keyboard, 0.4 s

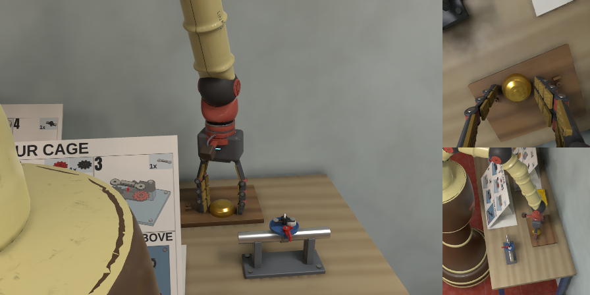R -8 484 790, 0 100 0, -96 0 28, 72. Camera 516, -1 40 92, 100 2 0

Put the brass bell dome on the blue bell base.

> x21
